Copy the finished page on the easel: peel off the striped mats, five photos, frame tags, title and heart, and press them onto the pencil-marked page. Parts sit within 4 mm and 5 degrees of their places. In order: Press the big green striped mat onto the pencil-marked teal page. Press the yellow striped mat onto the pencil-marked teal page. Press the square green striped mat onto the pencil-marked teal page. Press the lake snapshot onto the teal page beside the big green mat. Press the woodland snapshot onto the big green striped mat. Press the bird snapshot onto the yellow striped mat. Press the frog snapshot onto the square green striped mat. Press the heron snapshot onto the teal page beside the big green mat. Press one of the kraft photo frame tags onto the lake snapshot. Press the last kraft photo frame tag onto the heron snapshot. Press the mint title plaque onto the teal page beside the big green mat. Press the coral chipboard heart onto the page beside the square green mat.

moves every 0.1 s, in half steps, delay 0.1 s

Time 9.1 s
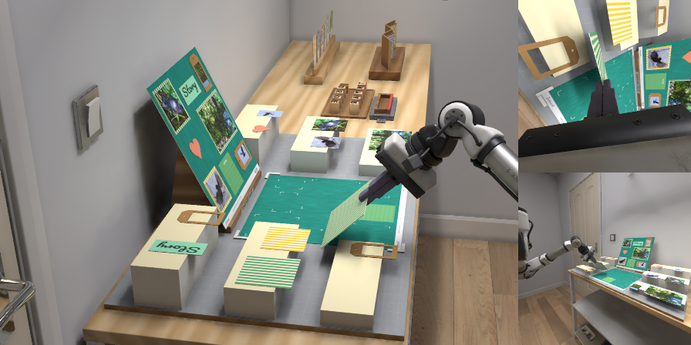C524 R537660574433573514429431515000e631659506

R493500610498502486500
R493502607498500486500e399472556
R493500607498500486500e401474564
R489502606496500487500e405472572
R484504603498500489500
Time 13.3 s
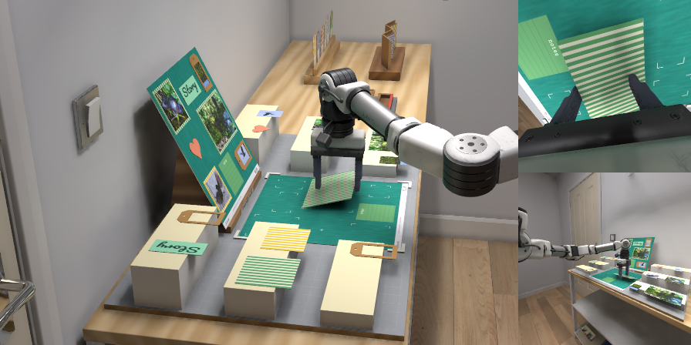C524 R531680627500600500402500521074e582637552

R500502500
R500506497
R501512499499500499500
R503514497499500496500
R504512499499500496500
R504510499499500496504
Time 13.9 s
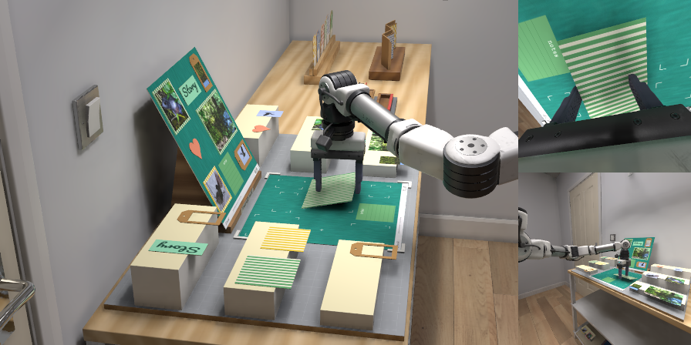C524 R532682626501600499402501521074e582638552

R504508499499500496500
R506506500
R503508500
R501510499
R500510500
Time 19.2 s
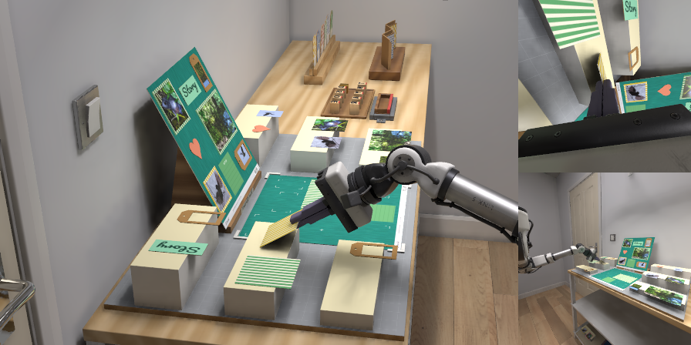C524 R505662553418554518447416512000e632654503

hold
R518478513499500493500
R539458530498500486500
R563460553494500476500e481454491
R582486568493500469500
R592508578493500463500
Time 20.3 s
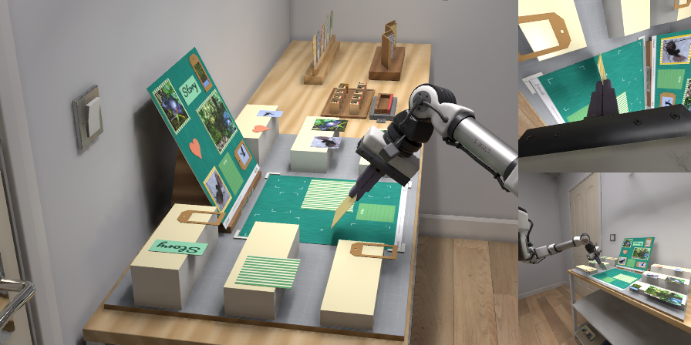C524 R537664579447584511418446518000e622640504

R522534518
R510514507499500496500
R501502501
hold
hold
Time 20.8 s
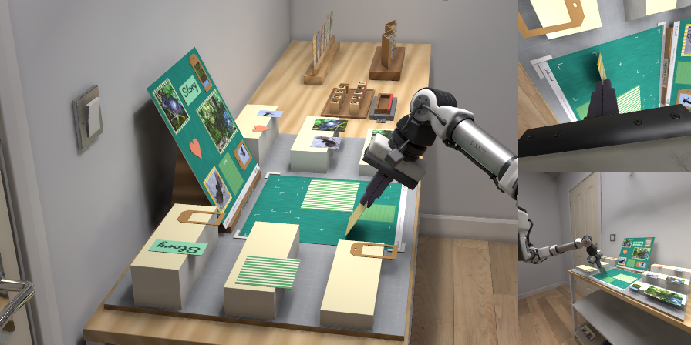C524 R540668582451586510416450518000e621641504

hold
R501508499
R501516499500502500540
R501516499500502500540
R499506499500500500540
R500500500500500500540
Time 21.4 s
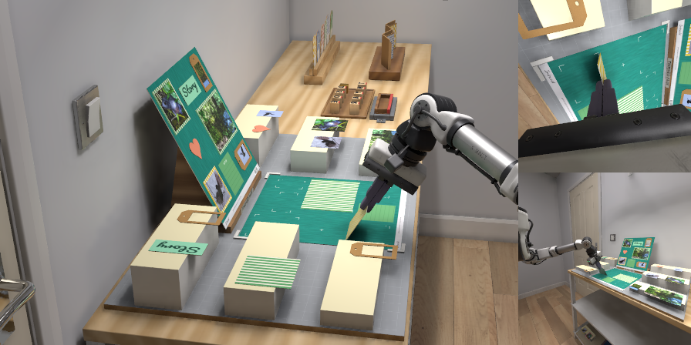C524 R540671581451586510416450519005e622642504

R500500500500500500540
R500500500500500500534
hold
hold
R501502501500500497500
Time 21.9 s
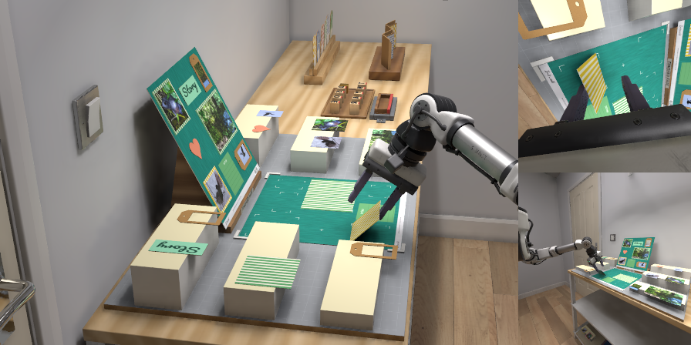C524 R540671581451587510416450519053e622642504

R504508499497500491500
R507516499496500481500
R511522498494500473500
R511526498493500469500
R511526498491500464500
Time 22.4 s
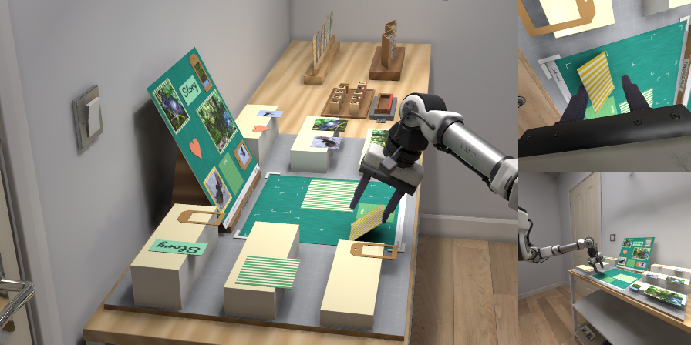C524 R542675581466594507409465520053e617639507

R509524497493500463500e459490527
R506520497491500464500
R504520499493500466500
R504516499494500473500
R504512499495500480500
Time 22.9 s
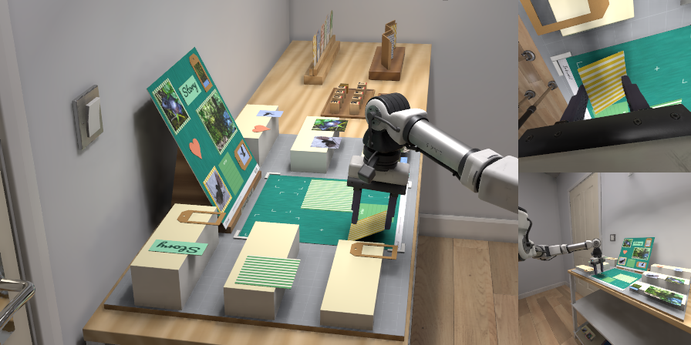C524 R544680581494600501402494521053e607636513

R503506500498500489500
hold
hold
hold
R501502499497500500500
R504506499
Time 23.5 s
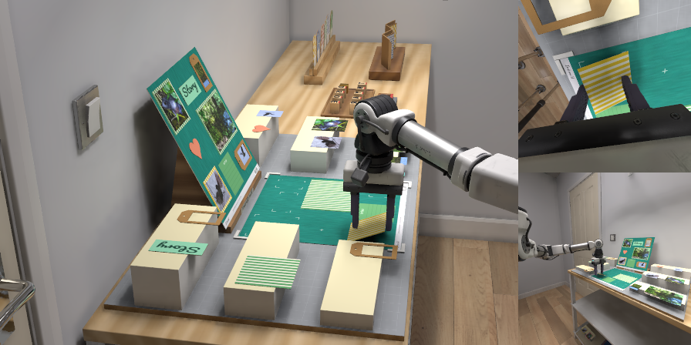C524 R544680580499600499402500521053e605635515

R506510497497500497500
R506512497497500494500e497488500
R504512499499500493500e494476500
R506508500499500493504e496474498
R507508499
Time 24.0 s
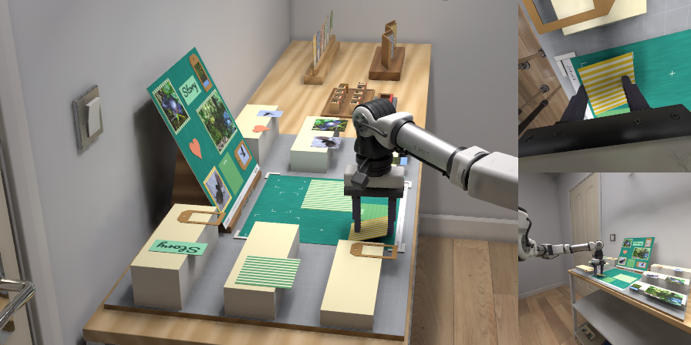C524 R545683580503600497402504521054e604632515

R504508499499500496500
R504510499
R501508501
R501508501
hold
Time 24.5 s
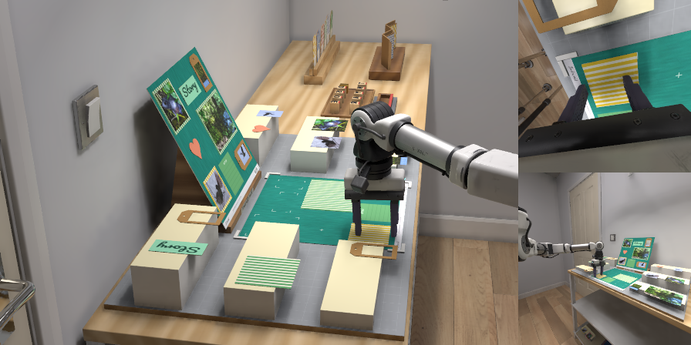C524 R546684580505600497402505521057e604632515

hold
R501494499
R499482496500500500500
R487472480503500509500
R472468461505500517467
R457464439506500527500
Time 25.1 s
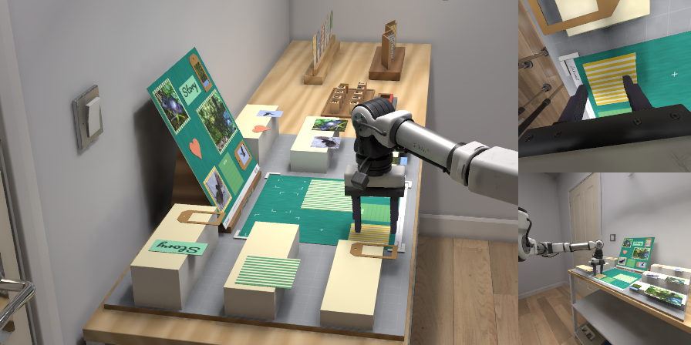C524 R544680578501600498402502521057e607630512

R449458427506500533500
R445454420509500536500
R445452420509500536500
R445454420509500536500e556516467
R443456422507500537500
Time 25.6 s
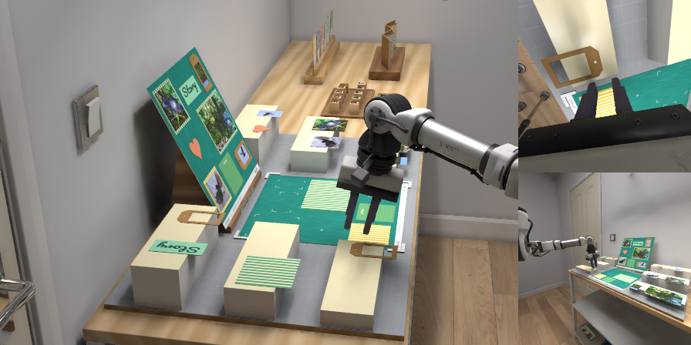C524 R532669559473596505406473521024e620630502

R445460420507500537500
R446466422507500537500
R448474420509500536500
R446484422509500536500
R448494420507500537500
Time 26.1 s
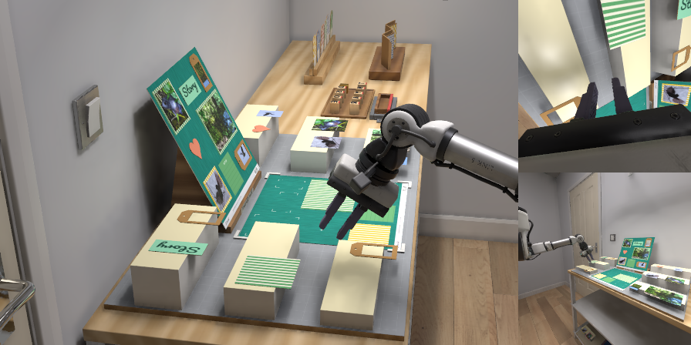C524 R518661540445583511419444518024e632637498

R450502426506500536500
R460504436506500530500
R469502452505500523500
R483500472
R493500490501498504500
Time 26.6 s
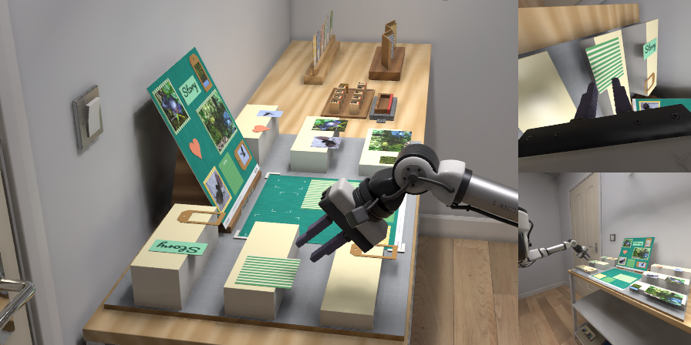C524 R507661524426566516436425515024e637646498

hold
hold
hold
R496518504503500509500
R488536505504500519500
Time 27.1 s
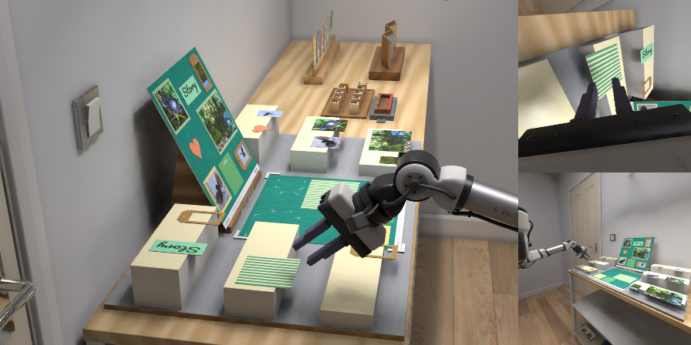C524 R507660523426565515436424514024e638647498

R483548508503500521500
R479544506504500519500e506558521
R474534508
R473520506
R480498505
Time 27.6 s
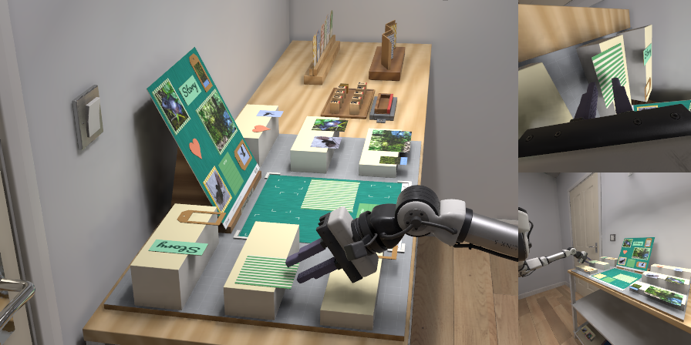C524 R502670525418554517447416512024e638658503

R489480502
R494466500
R494452500
R491454503
R487460504
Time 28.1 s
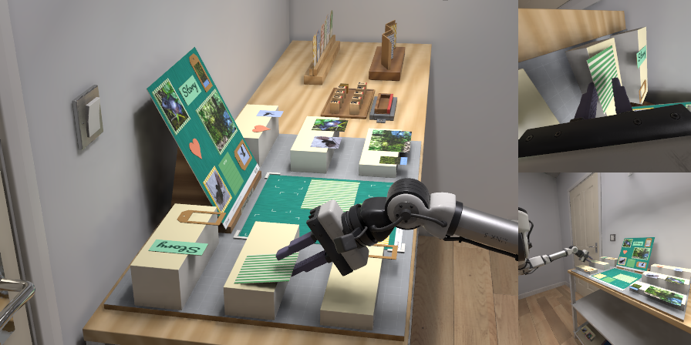C524 R499664525418554517447416512024e635653502

R491474503
hold
hold
R500500500501500501476
hold
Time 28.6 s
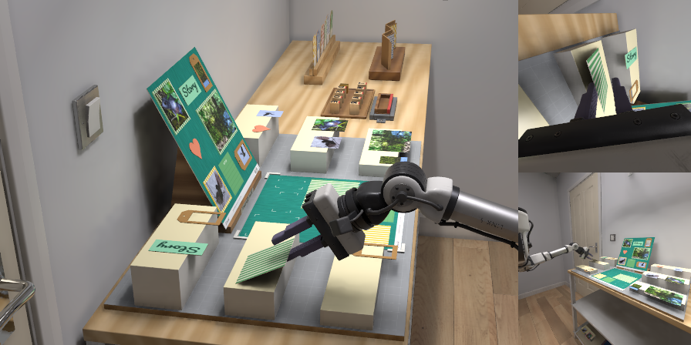C524 R498659526418554517447416512024e633651501

R500500500500500500500
hold
hold
hold
hold
hold
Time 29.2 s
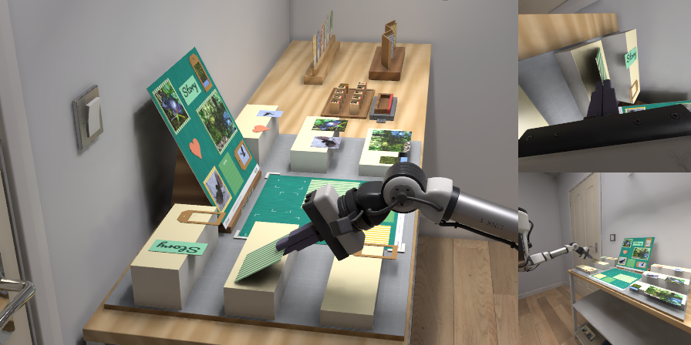C524 R498659526418554517447416512000e633651501

R498482524499500496500
R495464551499500490500
R491460585496500484500
R491474602495500480500
R490492616495500477500
R492504617495500477500
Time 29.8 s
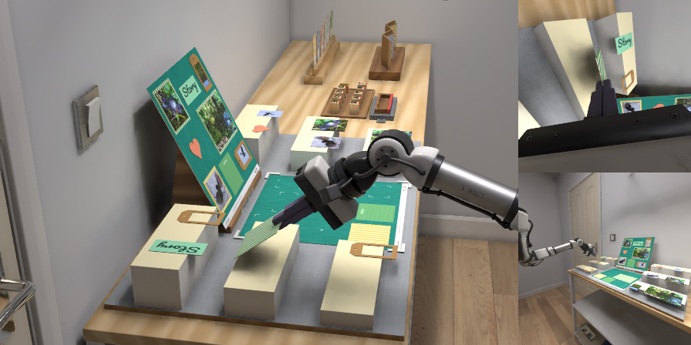C524 R496653543424563516438423514000e621640504

R492512617494500476500
R490514616494500476500
R492514614495500477500e424474560
R492518612495500477500
R493524607497502479500
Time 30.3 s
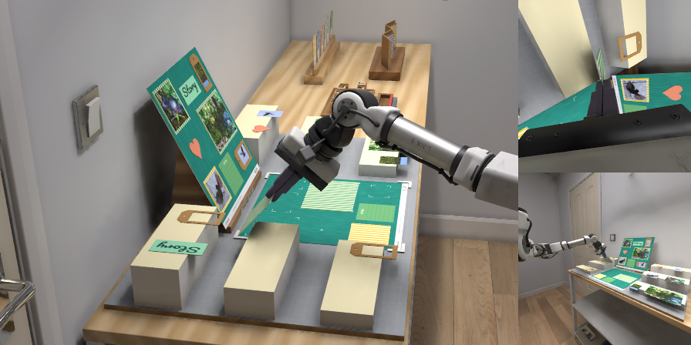C524 R494656572439578512424437517000e602632518

R494532599498500480500
R494540579496500484500
R497540558498500489500
R498526530
R501512510500500497500
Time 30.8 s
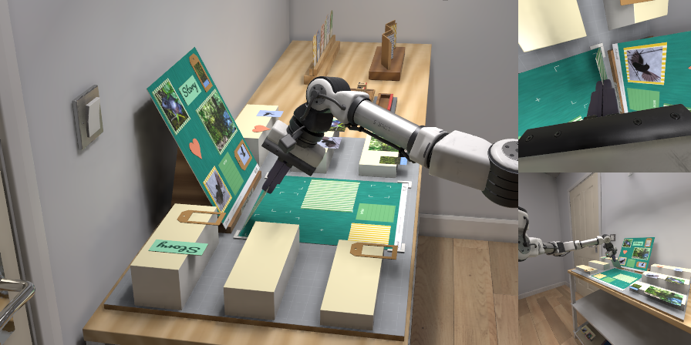C524 R493664593450586510416449518000e591631530

R500500500
hold
hold
hold
R500506500
R500512500499502501540
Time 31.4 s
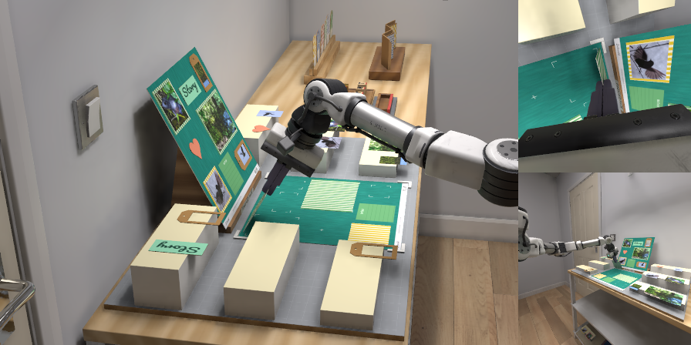C524 R493665593451586510416450518000e591631531

R500510500499502501540
R500504500501500501540
R500500500501500501540
R500500500500500500540
R500500500500500500540
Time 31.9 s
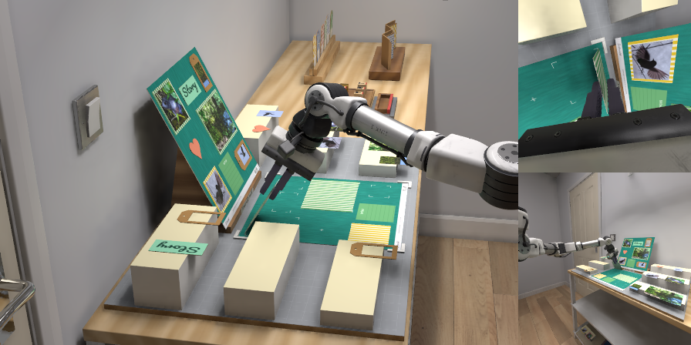C524 R493666593450586510416449519025e592632530

R500500500500500500539
hold
hold
hold
R501502499500500497500
R506510497499500490500
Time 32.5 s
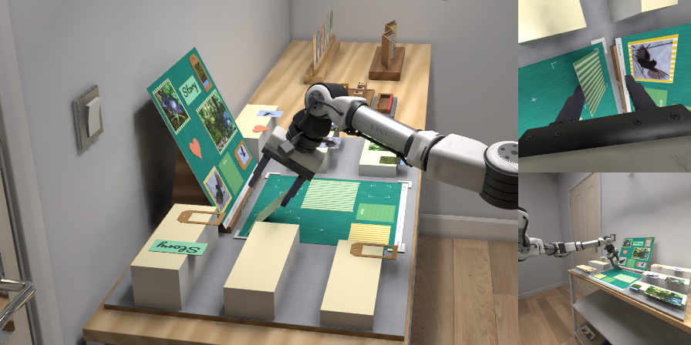C524 R493666593450586510416449519064e591632530

R511520498496500481500
R514530498494500473500
R514534498491500467500
R513536496491500464500
R511534498491500464500
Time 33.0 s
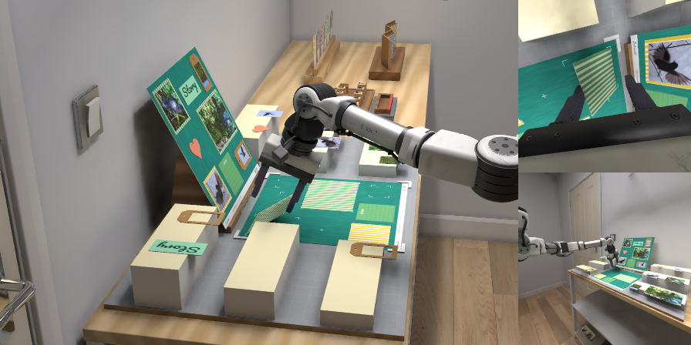C524 R496672592468595506408468521064e587629538

R509530497491500464500
R507524499491500467500
R504520499494500473500
R504516499495500480500
R503508500496500487500
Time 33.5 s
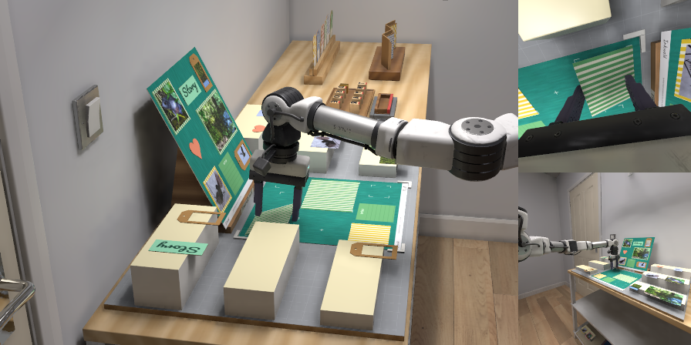C524 R497679592495600500403495522064e580627552

hold
R500500500
hold
hold
hold
R500502500500498500500
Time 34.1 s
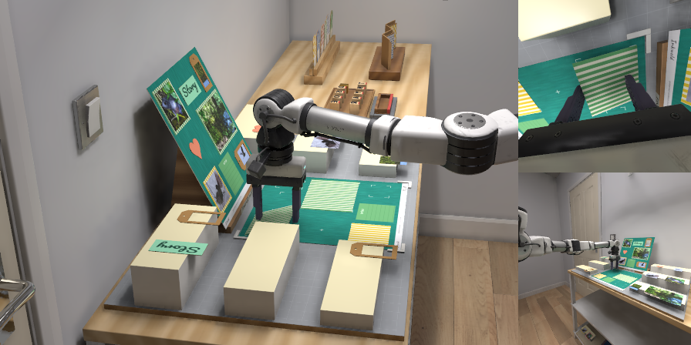C524 R497679592499600499402499522064e580627554

R503506500500496500500
R503512500501496499500
R504514499500498497500
R506512500499500496500
R506508500497500494504
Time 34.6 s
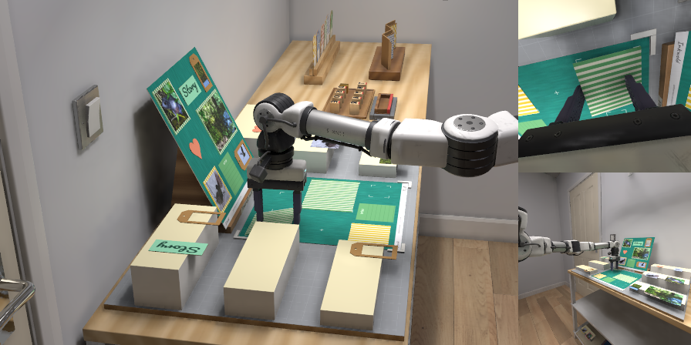C524 R498682592501600499402501520064e580628554

R506508500
R504506499500500497500
R504508499
R501508499
R501510499
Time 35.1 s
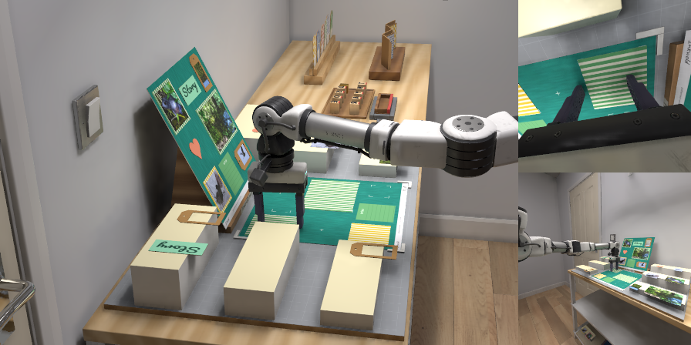C524 R499683592502600499402503520068e580629554

hold
hold
R501494499
R504482502
R521474519501500504500
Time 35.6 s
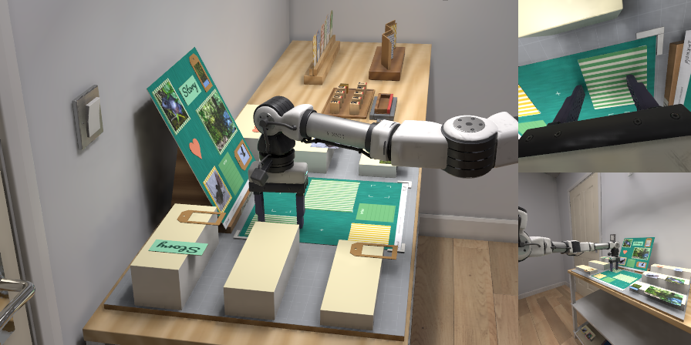C524 R499682592503600499402503520068e580628554

R543472537502500514460e520512446
R565474552503500521460e531516425
R577474562506500524460e532516429
R582476568508500526461e529518443
R584476569508500526500e524516458
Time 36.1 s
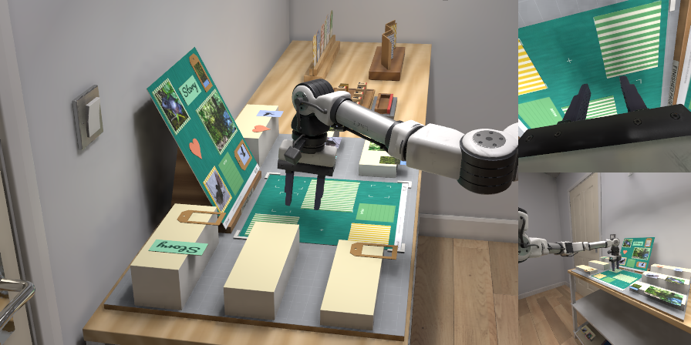C524 R515676604485599502403485520034e586631539

R585482571506502527500
R584482569506502527500
R584482569506500527500
R584482569508500526500
R585482571508500526500
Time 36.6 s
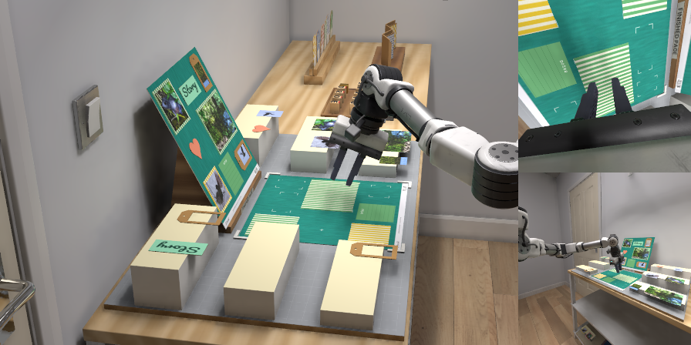C524 R536671622462592507410461519024e590633533

R584482569506500527500
R584482569505502526500e482504533
R584482569505502526500
R582482568506500527500
R583484565506500527500e467472564
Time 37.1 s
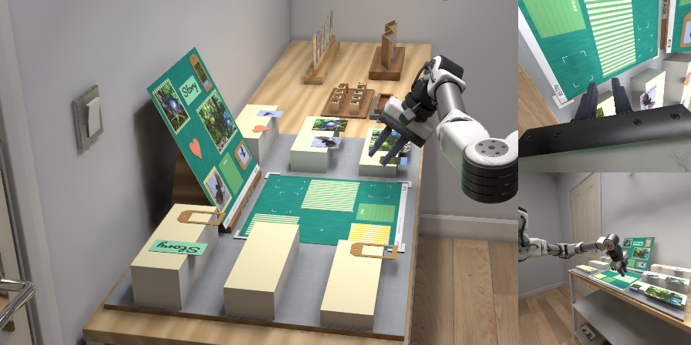C524 R557667639442580512422440517024e585633542

R578490564505500526500e462436574
R576496561505500523500e463408589
R565504552505500520500e473412594
R551508540504500516500e482438580
R528506521e491468546
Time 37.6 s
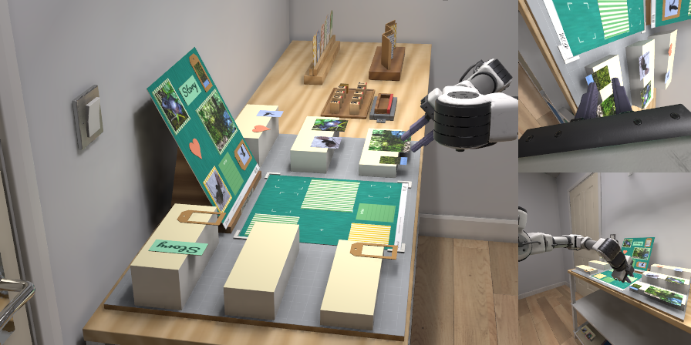C524 R575666652427566515435425514024e577616563

hold
R500500500500500500500
R500502500
hold
R499510501501500504500e498492504
